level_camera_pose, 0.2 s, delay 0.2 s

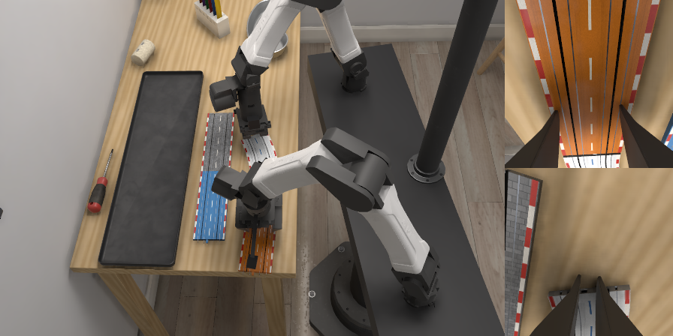R -89 1167 935, 2 98 -17, 99 1 16, 15. L -69 1160 624, 1 93 36, -100 -1 5, 56. Camera 1180, -6 82 57, 100 8 0
R478792484502598483599501516015 L483790406501593536400499505056

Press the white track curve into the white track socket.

R478792483503598483599500517015
